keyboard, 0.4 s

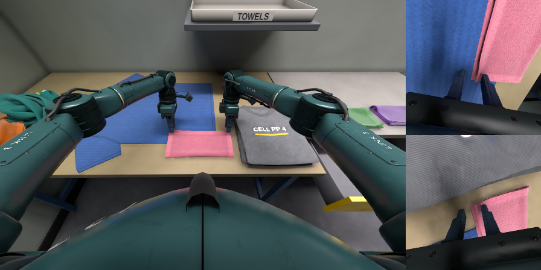R 114 480 449, 0 96 -26, 0 -26 -96, 31. L -139 480 448, 0 97 -26, 1 -26 -97, 31. Base. Head 0 50. Camera 1309, 0 77 64, 100 0 0

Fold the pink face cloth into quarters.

R> r37 w9 i8 z3 L> r36 w9 i8 z3
